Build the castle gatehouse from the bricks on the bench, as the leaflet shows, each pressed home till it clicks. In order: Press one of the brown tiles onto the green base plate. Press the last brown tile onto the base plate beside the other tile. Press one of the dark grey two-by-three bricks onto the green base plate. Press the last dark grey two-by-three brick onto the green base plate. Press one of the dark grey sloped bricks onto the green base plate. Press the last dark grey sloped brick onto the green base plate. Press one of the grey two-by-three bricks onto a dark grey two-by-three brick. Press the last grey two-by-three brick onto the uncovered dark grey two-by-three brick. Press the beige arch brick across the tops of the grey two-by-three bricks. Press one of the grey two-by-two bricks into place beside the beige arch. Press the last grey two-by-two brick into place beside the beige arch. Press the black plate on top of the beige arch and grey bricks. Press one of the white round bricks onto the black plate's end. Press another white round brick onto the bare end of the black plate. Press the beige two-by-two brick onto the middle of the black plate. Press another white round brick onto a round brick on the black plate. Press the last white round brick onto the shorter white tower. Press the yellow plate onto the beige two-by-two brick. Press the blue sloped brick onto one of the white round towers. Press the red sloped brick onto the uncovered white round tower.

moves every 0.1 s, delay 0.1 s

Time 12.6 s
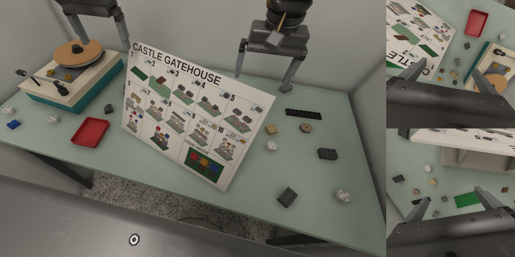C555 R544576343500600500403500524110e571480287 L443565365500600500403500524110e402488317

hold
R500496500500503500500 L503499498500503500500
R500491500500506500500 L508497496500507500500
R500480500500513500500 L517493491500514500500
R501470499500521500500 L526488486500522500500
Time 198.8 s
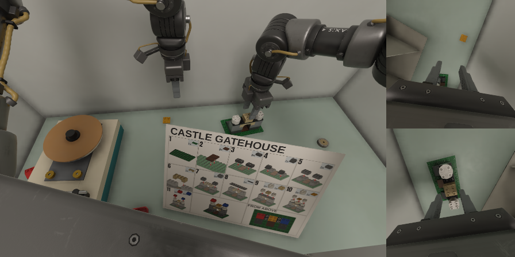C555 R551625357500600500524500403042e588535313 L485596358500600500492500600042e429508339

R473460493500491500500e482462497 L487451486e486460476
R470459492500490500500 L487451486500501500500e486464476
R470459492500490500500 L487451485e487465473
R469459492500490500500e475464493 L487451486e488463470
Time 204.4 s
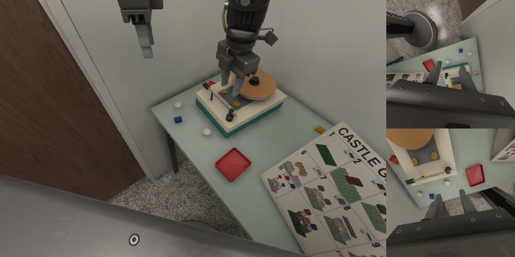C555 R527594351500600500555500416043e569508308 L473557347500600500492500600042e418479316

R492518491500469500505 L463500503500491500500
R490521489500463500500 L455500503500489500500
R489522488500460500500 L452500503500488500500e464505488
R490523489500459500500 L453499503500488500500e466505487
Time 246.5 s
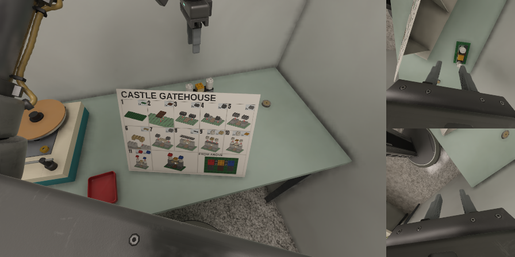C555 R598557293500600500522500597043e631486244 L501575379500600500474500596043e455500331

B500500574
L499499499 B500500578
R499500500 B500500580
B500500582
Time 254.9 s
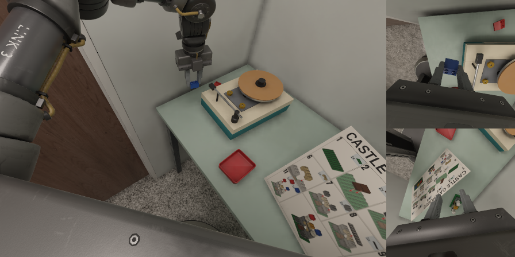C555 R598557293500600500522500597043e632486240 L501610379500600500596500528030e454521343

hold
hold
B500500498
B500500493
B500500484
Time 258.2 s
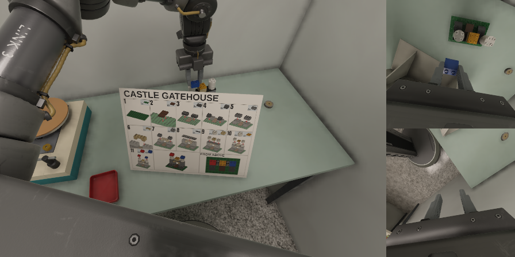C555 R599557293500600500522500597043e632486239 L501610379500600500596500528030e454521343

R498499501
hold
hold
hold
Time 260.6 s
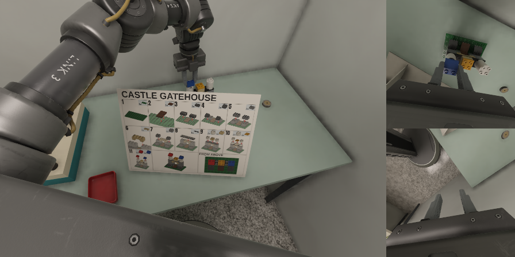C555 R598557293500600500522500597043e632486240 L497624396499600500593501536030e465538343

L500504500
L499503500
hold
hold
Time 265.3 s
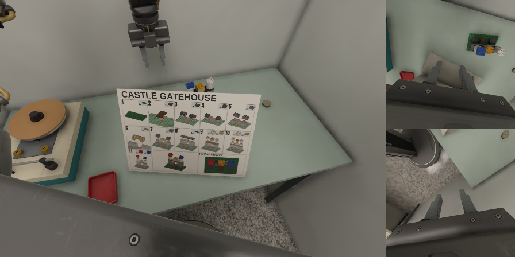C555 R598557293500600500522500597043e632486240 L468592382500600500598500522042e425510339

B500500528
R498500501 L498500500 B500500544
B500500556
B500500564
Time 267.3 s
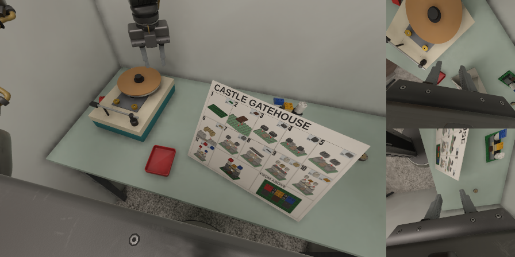C555 R598557293500600500522500597043e632486240 L469592382500600500598500522042e426510339

hold
L496501501500495500500e498498499
L491504502500489500500e495497498
L482507504500479500500e488502499
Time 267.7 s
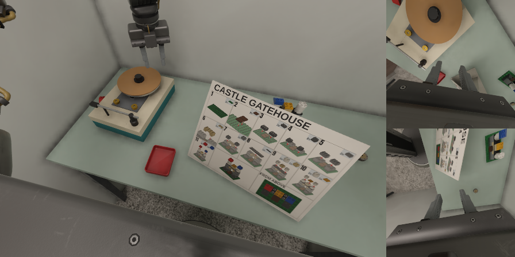C555 R598557293500600500523500597043e632486240 L467593382500600500597501526042e425510339

L476510506500471500503e482508500
L471512507500466500500
L469513508500463500504
L468513508500462500500
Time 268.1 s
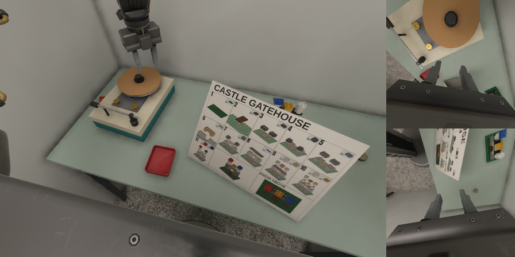C555 R598557293500600500522500597043e632486240 L458597385500600500579500561046e418514340

L468513507500462500500
L468513507501462500500e480512499
L469513507501462500500e484507498
L468513508500462500503e485506497
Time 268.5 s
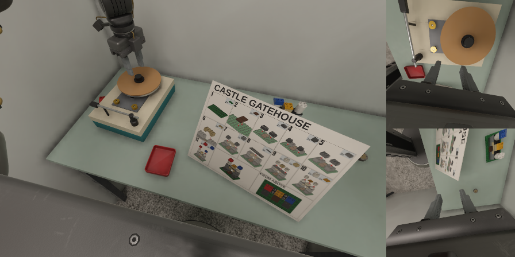C555 R598557293500600500522500597043e632486240 L446602388500600500539500592046e410519339

L469512507500462500500
L469513508500462500500
L468513508500462501500
L468513508500462500500
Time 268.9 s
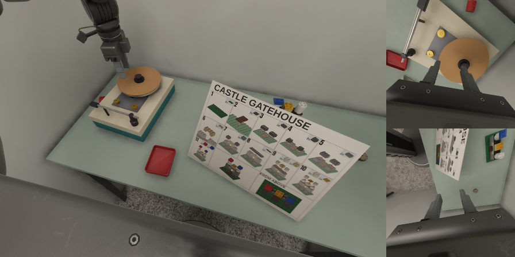C555 R598557293500600500522500597043e632486240 L434607391501600500488500599049e404524339

L469513507500462500503
L470513507500462500500
L469513507500463501500
L468513507500463501500
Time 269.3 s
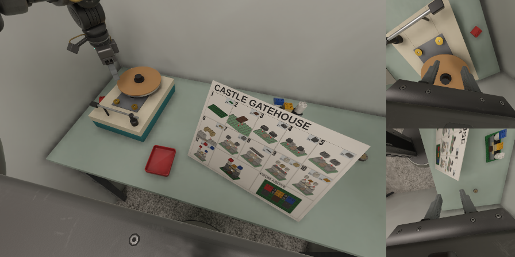C555 R598557293500600500522500597043e632486240 L422612394500600500440500580052e400530339

L469512508500462500500
L469513508500462500500e496512500
L469513508500462500503
L470513507500464501500
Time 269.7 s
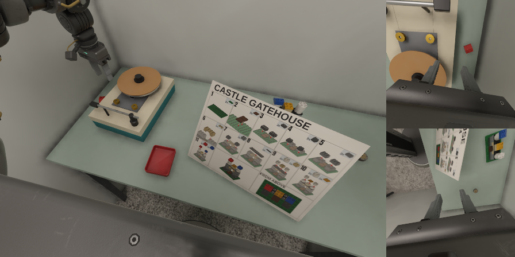C555 R598557293500600500522500597043e632486240 L409617397500600500409500541052e398535339

L472513507501466501500
L478514505501473500500
L484515503500481500500
L492512502500491500500
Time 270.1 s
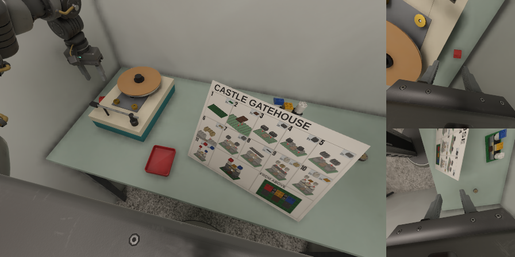C555 R598557293500600500522500597043e632486240 L399622400500600500400500499055e399541340

L498509501
hold
hold
L500500500
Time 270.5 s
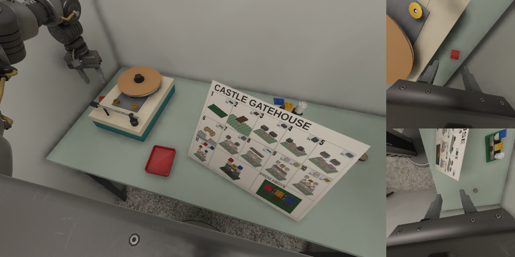C555 R598557293500600500522500597043e632486240 L398625400500600500400500494055e399543341

hold
hold
L497503500
L494507501
L492515501500499500500
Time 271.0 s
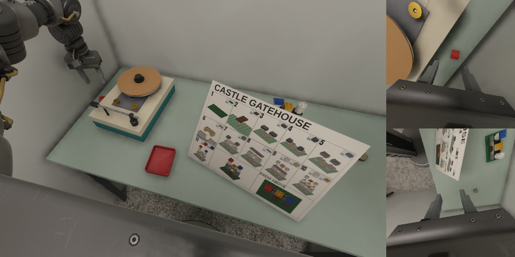C555 R598557293500600500522500597043e632486240 L397626400500600500400500494055e400544341

L493522502
L496528501
L499530501
L500531500
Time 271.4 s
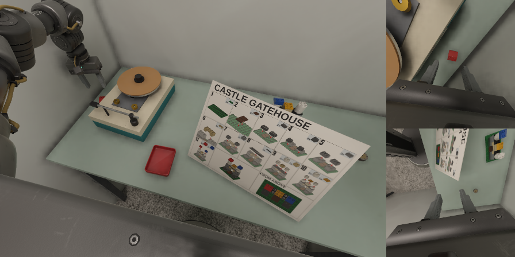C555 R598557293500600500522500597043e632486240 L395635401500600500400500493055e402551342

L500531500
L500531500
L500530500e509520501
L500524500
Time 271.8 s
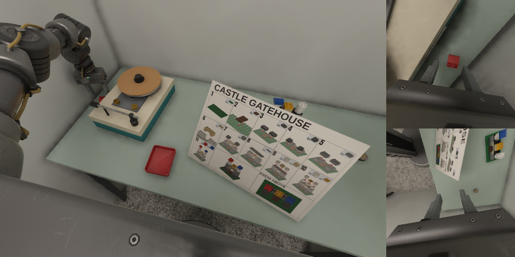C555 R598557293500600500522500597043e632486240 L395647401500600500400500494055e406560343

L499516500
L500508500
hold
hold
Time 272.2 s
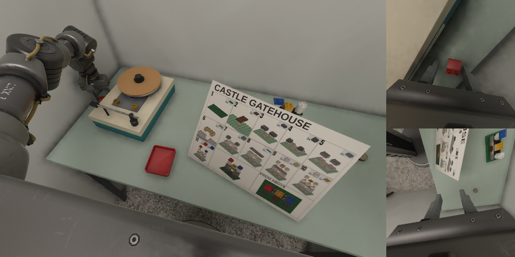C555 R598557293500600500522500597043e632486240 L395653401500600500400500494055e408563343

hold
L500500500500500500460
L500500500500500500460
L500500500500500500460
L500500500500500500460
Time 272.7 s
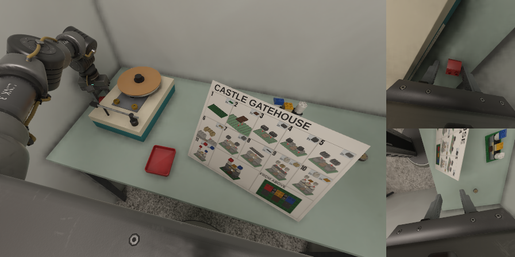C555 R598557293500600500522500597043e632486240 L395653401500600500400500494038e408563343

L500500500500500500469
hold
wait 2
L500494500
L500487500
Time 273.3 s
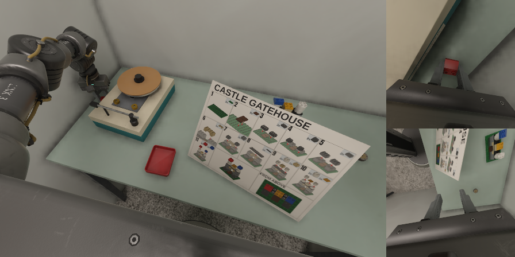C555 R598557293500600500522500597043e632486240 L395653401500600500400500494030e408563343

L501475499500501500500
L503466499500502500500
L507456498500506500500
L512451496500510500500
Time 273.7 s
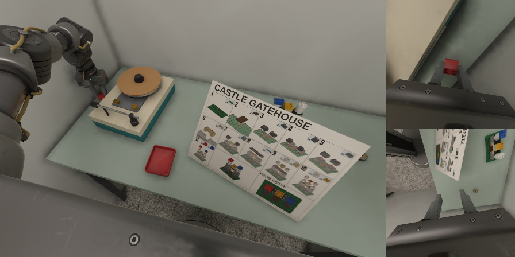C555 R598557293500600500522500597043e632486240 L396643401500600500400500495030e402553342

L520449494500514500500
L527450492499516500500e491461494
L536455490499518500500e496460494
L542460488499518500500e501462495
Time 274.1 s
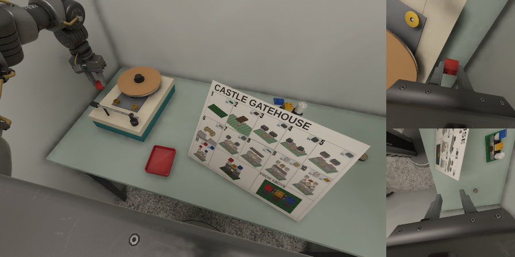C555 R598557293500600500522500597043e632486240 L404624399500600501401500514030e397538339

L548467486499518500500e506465496
L550470485499517500500e510471498
L552473485500518500500e513476500
L553475485500518499500e517476501
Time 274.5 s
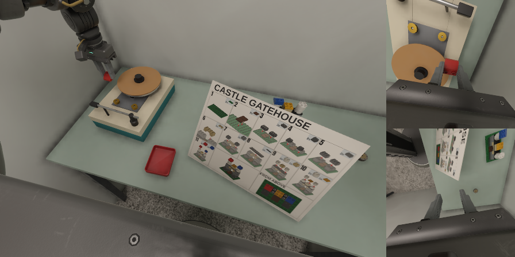C555 R598557293500600500522500597043e632486240 L422611393499600500407499538030e400526338

L554477486499518499500e524475502
L554478488499517500500e528478503
L556479489500517500500e531481504
L556479489500518500500e533483504
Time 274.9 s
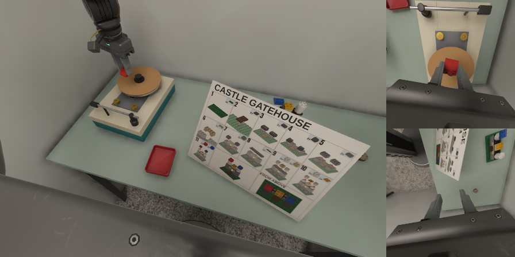C555 R598557293500600500522500597043e632486240 L443602387499600500419499559030e410517339

L554480489500517499500e534483503
L549481490500516499500e536479500
L538485492500512500500e530482498
L526489494500508500500e521488498
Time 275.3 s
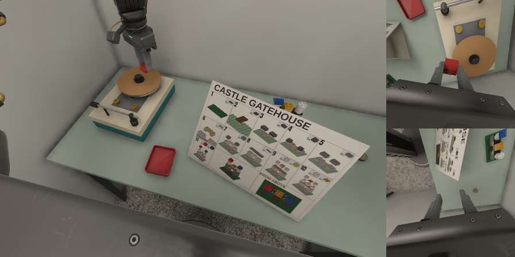C555 R598557293500600500523500597043e632486240 L464594383500600500434500576030e423510339

L513495497
L504498500499502499500
hold
L499500500500500500500
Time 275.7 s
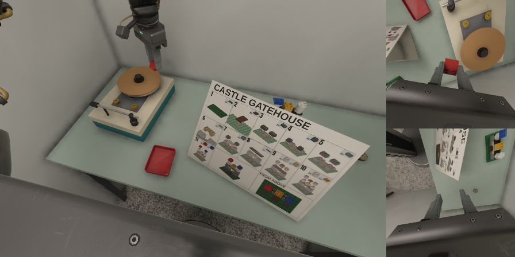C555 R598557293500600500522500597043e632486240 L469592382500600500439500579030e426508339

hold
hold
hold
B500500497
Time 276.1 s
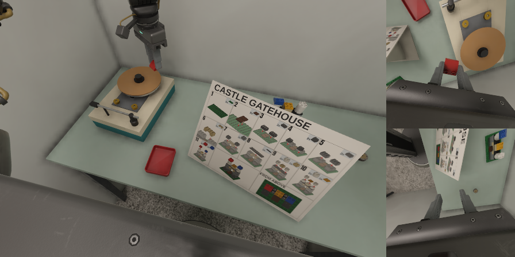C555 R598557293500600500522500597043e632486240 L469592382500600500438500579030e426508339

B500500490
B500500478
R501500499 L502500500 B500500465
B500500454
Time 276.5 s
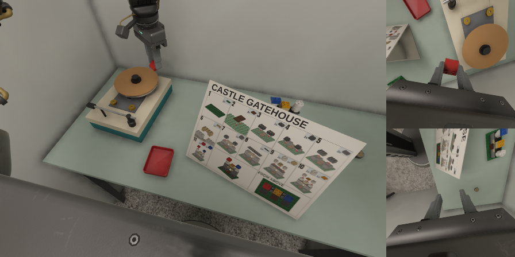C555 R598557293500600500522500597043e633486238 L469592382500600500438500579030e428508340

R503500498 B500500445
B500500437
L501499500 B500500430
B500500426
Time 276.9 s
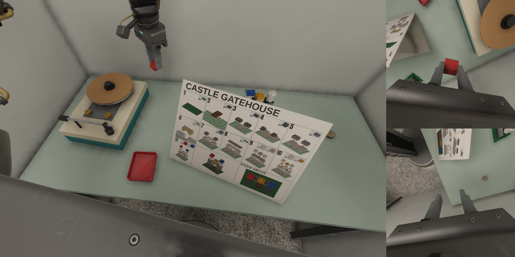C555 R598557293500600500522500597043e633486236 L469592382500600500438500579030e430508340

R500500499 B500500422
L501500499 B500500421
B500500420
B500500424
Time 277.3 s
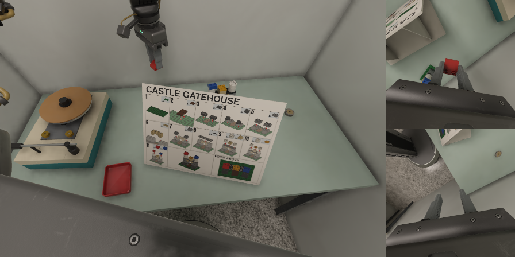C555 R598557293500600500523500597043e633486235 L469592382500600500438500579030e430508341

B500500428
B500500434
L498500500 B500500440
B500500449
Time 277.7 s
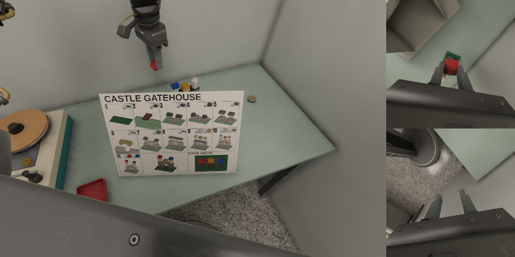C555 R598557293500600500522500597043e632486237 L469592382500600500438500579030e429509340

B500500459
B500500470
R498500501 L498500500 B500500481
hold
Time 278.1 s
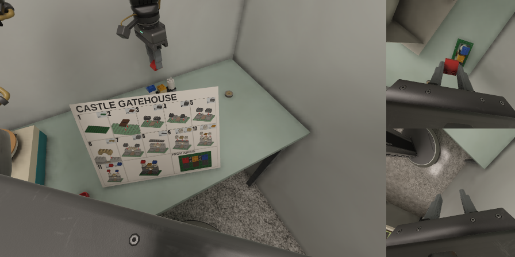C555 R598557293500600500522500597043e632486239 L469592382500600500438500579030e427508339

L497500500
R499499501
hold
R500500500
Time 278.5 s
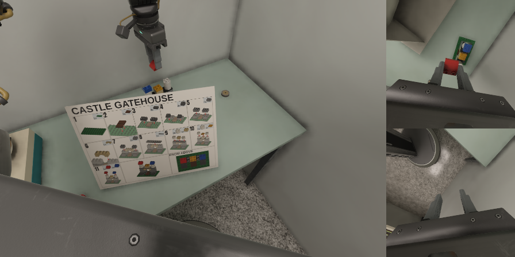C555 R598557293500600500522500597043e632486240 L468592382500600500438500579030e426508339

hold
hold
hold
L500500500500501500500
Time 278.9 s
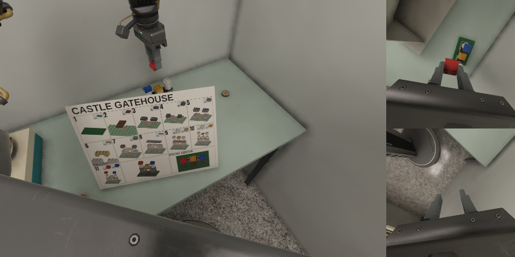C555 R598557293500600500522500597043e632486240 L468592382500600500438500579030e426508339

L500502502500505500500
L501506506500512500500
L502512511500522500500
L503516515500531500500
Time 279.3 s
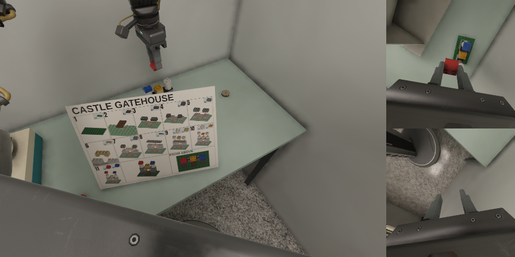C555 R598557293500600500522500597043e632486240 L469594384500600500451500587030e428510340

L503519518500537500500
L503520520500540500500e517516508
L503521520500541500500e516521509
L504520520501541500500e516523509
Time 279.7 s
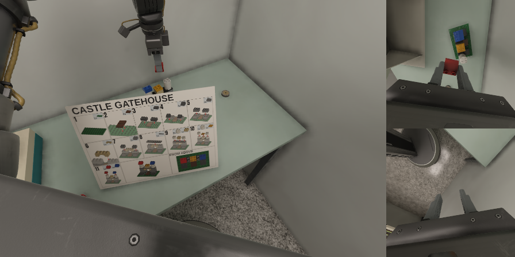C555 R598557293500600500523500597043e632486240 L470602392500600499501501600030e435516342

L504520520501541500500e518522507
L503520520501540500500e519524507
L503520519500540500500e521525506
L503520518500539500500e523525505
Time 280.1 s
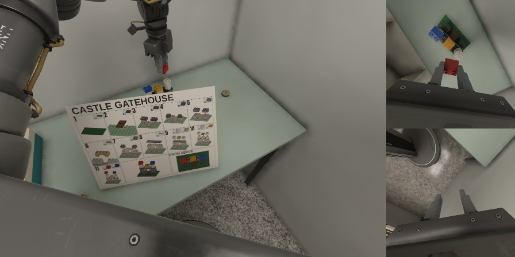C555 R598557293500600500522500597043e632486240 L472610399500600500553500585030e443525345

L503520516500534500500e522527504
L503519513501527500500e518525503
L501515508501516500500
L500510503500508500500
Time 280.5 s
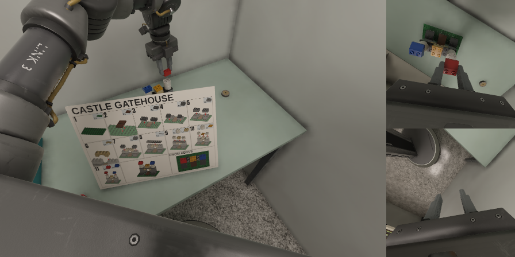C555 R598557293500600500522500597043e632486240 L473617404500600500580500560030e450534346

L500505500
hold
hold
hold
L499501500
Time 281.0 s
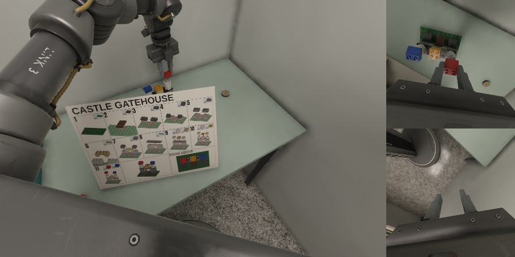C555 R598557293500600500522500597043e632486240 L473619404500600500581500558030e451535346

L499503500
L499509499
L499513499500501500500
L499515499
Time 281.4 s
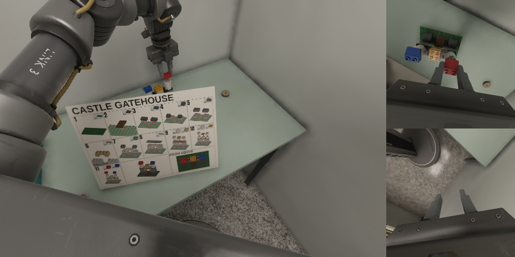C555 R598557293500600500522500597043e632486240 L472622404500600500582500558030e450537347

L500512500
L500508500
L500504500
L500502500
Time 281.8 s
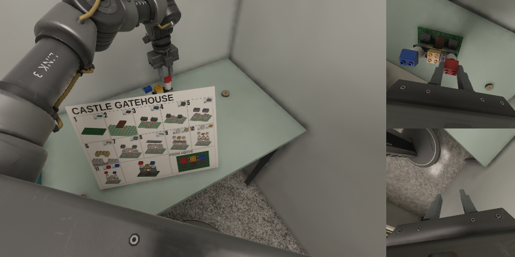C555 R598557293500600500522500597043e632486240 L472625404500600500582500557030e450539347

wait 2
L500499500
L500498500
L500498500500499500500
hold
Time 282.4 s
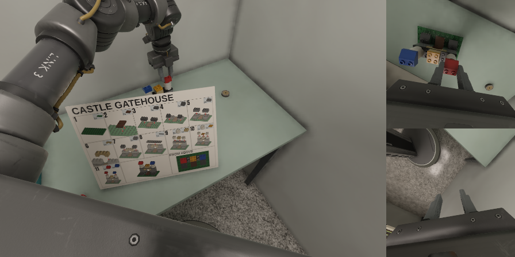C555 R598557293500600500522500597043e632486240 L472625404500600500582500558030e450539347

L500500500
L500502500
L500505500
L500507500
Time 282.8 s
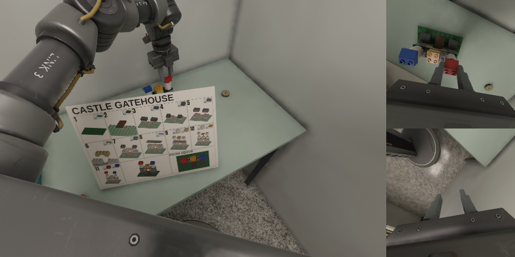C555 R598557293500600500522500597043e632486240 L473625404500600500581500558030e450540347

L500508500
L500510500
L500510500
hold
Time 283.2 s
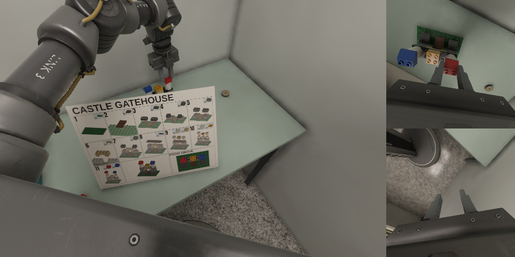C555 R598557293500600500522500597043e632486241 L473626405500600500581500558030e451541348

hold
L499504500
L499501500500500500512
L499500500
hold
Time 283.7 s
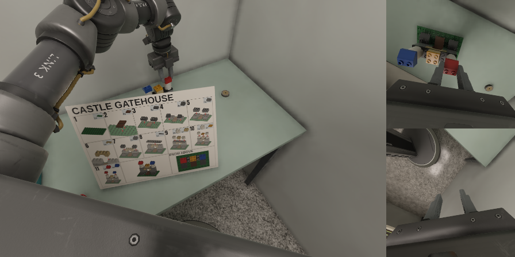C555 R598557293500600500522500597043e632486240 L472626404500600500581500558037e449540347

L500499500
hold
hold
hold
